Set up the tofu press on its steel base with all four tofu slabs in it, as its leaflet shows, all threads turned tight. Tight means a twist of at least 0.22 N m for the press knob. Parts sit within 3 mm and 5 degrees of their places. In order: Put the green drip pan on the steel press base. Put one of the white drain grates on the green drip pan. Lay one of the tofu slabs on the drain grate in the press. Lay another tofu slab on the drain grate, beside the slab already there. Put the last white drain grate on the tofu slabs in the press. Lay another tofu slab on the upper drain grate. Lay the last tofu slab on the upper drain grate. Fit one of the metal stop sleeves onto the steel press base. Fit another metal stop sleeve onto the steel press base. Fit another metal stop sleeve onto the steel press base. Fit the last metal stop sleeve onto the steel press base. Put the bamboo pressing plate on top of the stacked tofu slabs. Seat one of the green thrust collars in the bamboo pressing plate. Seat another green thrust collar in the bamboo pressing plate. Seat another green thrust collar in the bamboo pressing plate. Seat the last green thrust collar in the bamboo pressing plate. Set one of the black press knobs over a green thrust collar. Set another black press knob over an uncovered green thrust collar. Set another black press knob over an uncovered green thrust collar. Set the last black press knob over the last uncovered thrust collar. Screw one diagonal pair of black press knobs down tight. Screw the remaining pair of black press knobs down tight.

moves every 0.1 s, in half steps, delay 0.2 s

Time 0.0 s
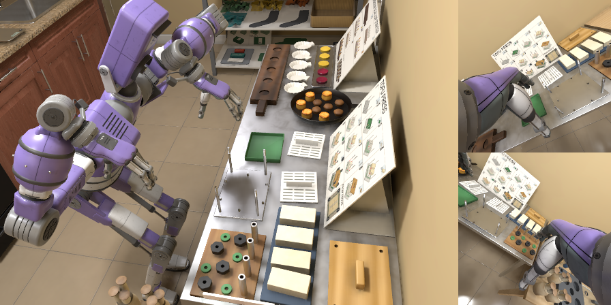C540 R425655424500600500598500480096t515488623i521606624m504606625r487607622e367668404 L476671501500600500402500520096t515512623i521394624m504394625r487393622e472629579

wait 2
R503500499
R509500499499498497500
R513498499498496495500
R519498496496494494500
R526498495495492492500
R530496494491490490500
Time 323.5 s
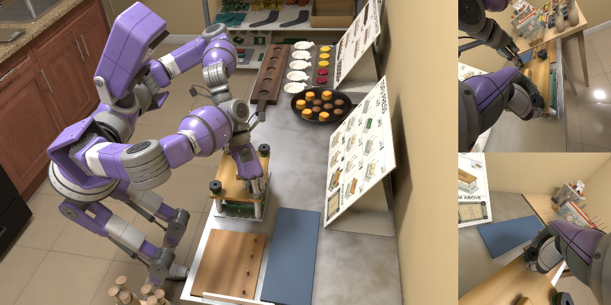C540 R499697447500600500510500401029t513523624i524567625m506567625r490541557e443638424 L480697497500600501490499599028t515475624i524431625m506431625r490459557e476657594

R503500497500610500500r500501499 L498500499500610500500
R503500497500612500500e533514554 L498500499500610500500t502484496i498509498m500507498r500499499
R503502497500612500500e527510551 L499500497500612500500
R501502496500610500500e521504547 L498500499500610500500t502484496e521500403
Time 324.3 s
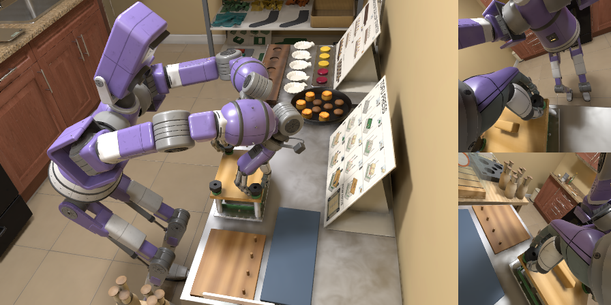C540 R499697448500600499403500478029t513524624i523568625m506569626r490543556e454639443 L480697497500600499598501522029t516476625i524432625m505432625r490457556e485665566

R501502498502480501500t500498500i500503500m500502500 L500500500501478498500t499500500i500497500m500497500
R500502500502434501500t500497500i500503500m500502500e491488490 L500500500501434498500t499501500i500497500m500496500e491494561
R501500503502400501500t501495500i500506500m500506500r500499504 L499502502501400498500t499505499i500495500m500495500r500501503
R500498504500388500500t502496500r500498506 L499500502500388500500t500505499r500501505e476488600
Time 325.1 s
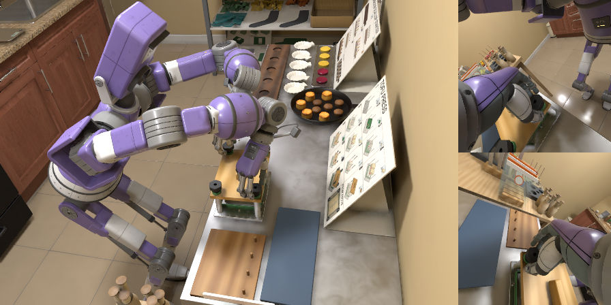C540 R499697447500600499454499411043t515517624i524576626m506576626r490540563e446630436 L480697497500600501547499589043t515483624i524425625m506425625r490460562e479661589

R500502500500400500500e458518419 L500498500498398499500r500500501
R500502500500400500500e453528415 L500500500498400499500t500499500
R500500500502402501500e453546411 L498500499498402499500m500499500e500470478
R500500500502398501500e446560408 L499500497498396499500e517480451
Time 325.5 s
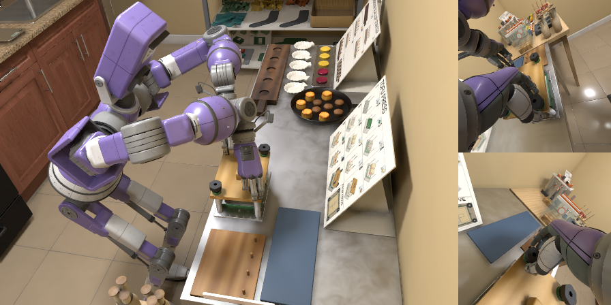C540 R499697447500600499528499404043t515518624i524576626m506576626r490540566e437633420 L480697497500600501473499596043t515483624i524425625m506425625r490460565e474650595

R499500497500392500500e435564413 L501500498500390500500
R500500496500390500500 L501498498500388500500
R499502497500390500500 L500498500501386498500
R501502498502390501500 L500500500503388499500e501444382
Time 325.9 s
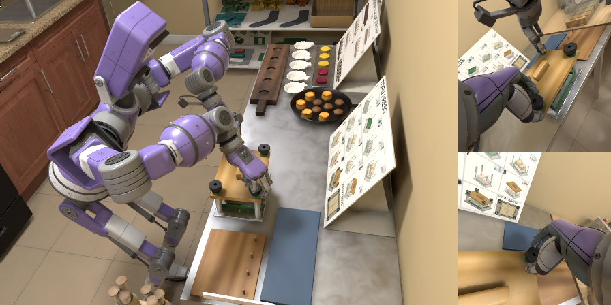C540 R499697448500600499586499449043t515518624i524576626m506576626r490540566e425645403 L480697497499600500415500552043t515482624i524425625m506424625r490460566e478644581

R501502498502398501500 L500500500503396499500
R503500499503428499500 L500500500503426499500
R503500499503468499500 L500500500503466499500
hold
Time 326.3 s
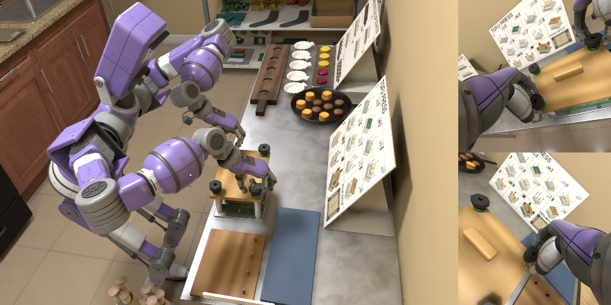C540 R499697447501600498598500522043t515518624i524576626m506576626r490540566e416652396 L480697497500600499402500478043t515482624i524425625m506424625r490460566e478636561

hold
R500500500502490501500t500501500i500499500m500498500 L500500500502496501500t500499500i500501500m500501500
R500502500501482503500t500505500i500495500m500495500 L500500500500492500500t500495500i500505500m500506500
Rm500495500 Lm500510500
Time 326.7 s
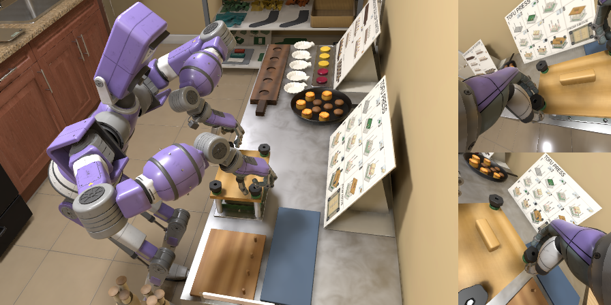C540 R500697447501600499595499530043t515518624i524576626m506576626r490540566e416653395 L480697497501600500405501470043t515482624i524425625m506424625r490460566e478636559

Rt500505500i500494500m500495500 L500502500499500502500t500496500i500505500m500505500
R500500500500502500500t500504500i500494500m500495500e497490501 L498500499501504503500t500496500i500505500m500504500
R500500500500506500500t500501500i500499500m500499500e497490501 L498500499500508500500m500499500
R500498500500514500500t501507499i500497499m500498499r500500499 L500500500500514500500t501500500i499501500m500501500
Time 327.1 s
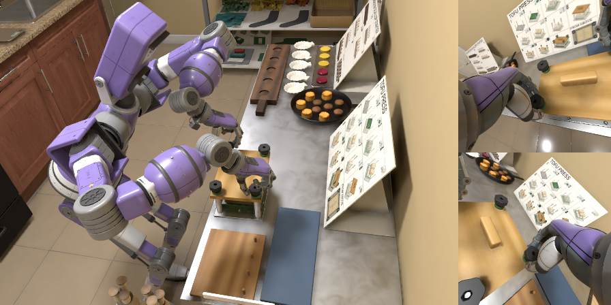C540 R500697447500600499593500537032t515522624i524570626m506570626r490540566e416653395 L480697497500600500405500468032t515478624i524430625m506431625r490460566e478636559

R498500499500526500500t501515496i499494498m500495497r500500497 L500500500500524500500t501494499i499504499m500504499e498498521
R498500499500556500500t502518495i499491498m500492497e510494506 L500500500500550500500t501487497i499508498m500508498r500500497
R500500500500584500500m500493498r500500497 L498500499500576500500t500482495i499510497m499509497
R502500501500604500500t503517496i498489498m500492498r500500497 L500500500500596500500e499530596
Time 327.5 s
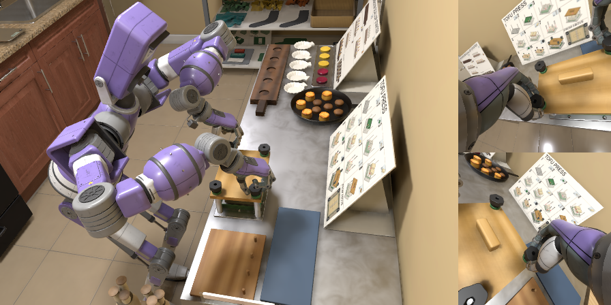C540 R499697447500600500597500524029t514525624i524569625m506568625r490540564e416651396 L480697497500600500402500481030t516476624i524431626m506431625r490460565e478636564

R502500501498612499500 L500500500500608500500t500483496i499511498m500510497r500500497
R502500501498614499500r500500497 L499500502500612500500i499511498
R502500501500614500500i499491498m500494498 L499500502499614502500r500499497e484556597
R502500501500612500500t503517496i499493498m500495498r500501497e574470576 L500500500499610502500t501484496i498510497r500499497
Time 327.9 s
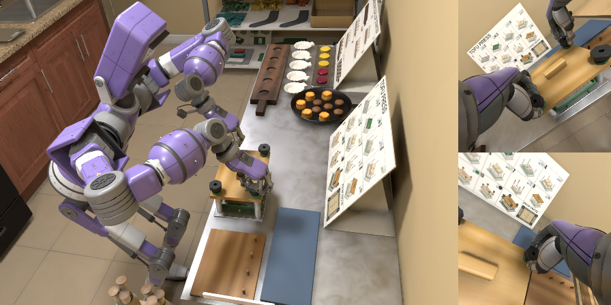C540 R499697447500600500588500452028t514524624i524568626m506567625r490540560e428646405 L480697497500600501413500549028t515475624i524432626m506432625r490460561e477645585

R501500498498604499500t504516496 L500500500497602501500t500486497i498509498m500509497
R501500498497602501500t505515497i499494498m500496499e556476576 L500502500497600501500t500487497m500508497r500499498
R503500499499600502500t505514497r500501499e547468578 L500500500499600502500t500488497i499508498r500499498e514556497
R503500499500602500500t505515497i499495499e540468580 L500500500502602501500i499507498m500507498
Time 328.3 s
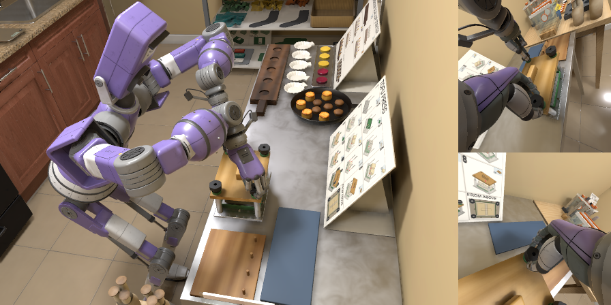C540 R499697447501600500530500404028t513523624i524567625m506566625r490541557e441641419 L480697497501600500471500596028t515475624i524432626m506432625r490459558e475654595

R503500499500608500500r500501499e537480577 L500502500500608500500t500489497r500499499
R503500499500614500500e535500565 L500502500500612500500
R503500497500616500500e535514554 L500500500500614500500t501488497r500499499
R501500496500614500500e528512549 L500500500500614500500t501486497i499508498m500508497
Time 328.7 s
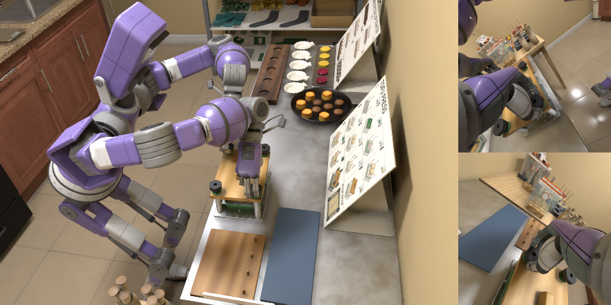C540 R499697448500600500457500410029t513523624i524567625m506567625r490542556e449637434 L480697497500600500544500590029t514476624i524432625m506432625r490458556e481664586

R501500496500614500500t507514497e521506547 L500500500500614500500t501484496i499509498
R501500496501600498500t505509498i499496499m500497499e514504531 L498500499501600498500t501490498i499506499m500506498
R501500496501562498500t501502500i500499500m500499500 L498500499503562499500t500498500i500501500m500501500
R501498496503526499500t500499500i500501500m500501500 L498500499503526499500t500501500i500499500m500499500
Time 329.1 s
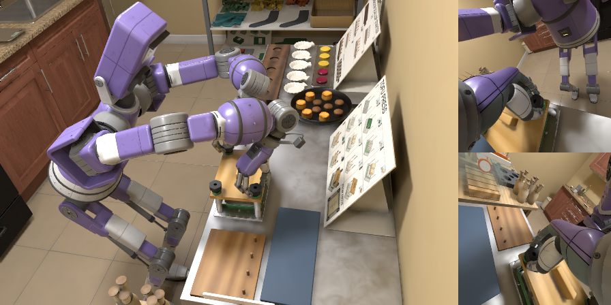C540 R499697448500600499405499469029t513524624i524568626m506567625r490543556e454639443 L480697497500600499595501531028t514476624i524432625m506432625r490457555e485666567

R501500496503508499500t500498500i500502500m500501500 L500500500501508498500t499501500i500498500m500498500
R503500499502494501500t500498500i500502500m500502500 L500500500501492498500t499501500i500497500m500497500
R501502498500454500500t500498500i500503500m500502500e495494496 L500500500500452500500t499501500i500497500m500497500e494494543
R502500501500416500500t501495500i500506500m500506500r500499502 L502502501500416500500t500505500i500494500m500493500r500501503
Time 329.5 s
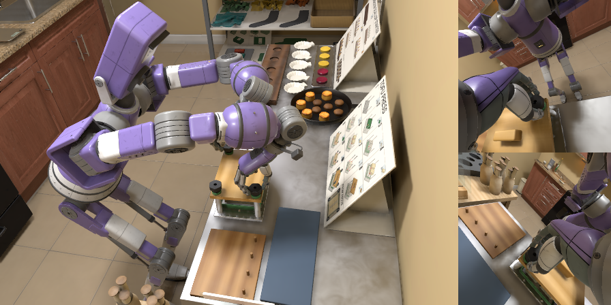C540 R499697447500600499401500488032t512522624i524569626m506569625r490543556e454639443 L480697497500600500599500511033t515479624i524431626m506431625r490457555e485666564

R499498502500398500500t502496500m501506500r500499505e481476478 L501500503500398500500r500501505
R499498502500400500500t502498500r500497506 L499498502500396500500t501502500r500501506
R500500500500400500500m500501500r500498506 L500498500498396499500m500499500r500501506e472480588
R500500500500396500500t501500500r500499505e464470460 L500500500498394499500r500501505
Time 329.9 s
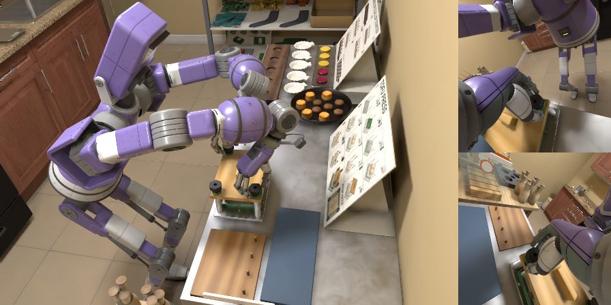C540 R499697447500600499423499436043t513518624i524575626m506576626r490541559e450635439 L480697497500600501577499563043t515483625i524425626m506424625r490458559e483664580

R499498502500398500500 L500500500497398501500r500501504
R500500500500400500500e460494437 L500500500497398501500
R500502500500402500500 L498500499498400499500
R498500499500404500500r500500501e456526419 L498498499498402499500
